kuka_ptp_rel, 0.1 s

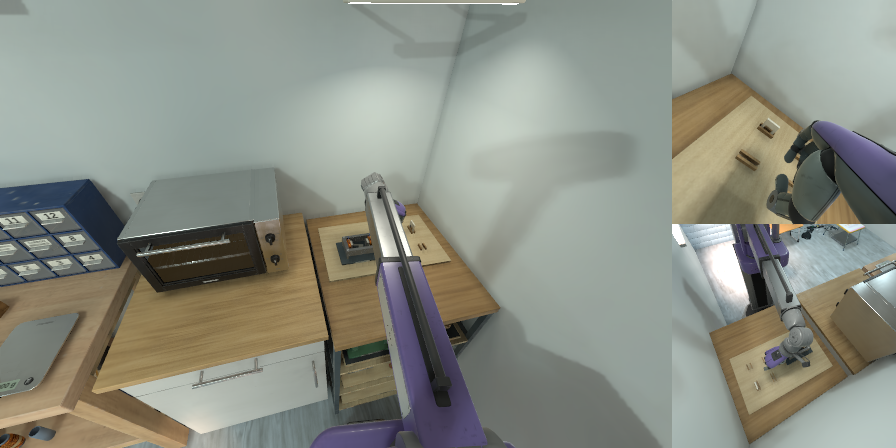R joints 2 91 249 -35 -88 85, 801 -132 111, 0 3 -100, 6 -100 -3, 4, tips 17 31 104, 18 65 105, 6 35 85, -9 31 77, -18 32 68. Torso joints 649. Base. Camera 41 164 787, 75 -6 -66, -8 -100 0

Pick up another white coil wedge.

PTP_REL {A1 1.62, A2 -0.10, A3 8.8, A4 0.17, A5 1.51, A6 -1.85}
GRIP(3.6)
SET_little({little_x -0.1, little_y 1.0, little_z -0.8})
